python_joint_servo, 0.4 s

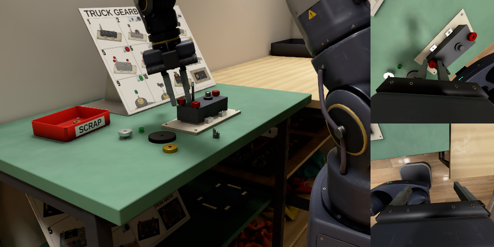R joints -16 -18 -4 108 -21 94 12, 266 -276 217, 0 0 -100, 0 -100 0, 110. L joints -32 40 -26 81 7 73 142, 489 86 64, -15 -14 -98, -71 -67 21, 23. Torso joints 397. Camera -22 703 263, 60 -74 -31, -78 -62 -3
right.servo_j([-0.280, -0.312, -0.069, 1.888, -0.364, 1.640, 0.203])
right.gripper.move(0.110)
left.servo_j([-0.559, 0.697, -0.447, 1.418, 0.115, 1.269, 2.486])
left.gripper.move(0.023)
torso.move(0.397)

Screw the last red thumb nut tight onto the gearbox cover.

left.servo_j([-0.548, 0.693, -0.429, 1.417, 0.104, 1.269, 2.421])
left.gripper.move(0.013)
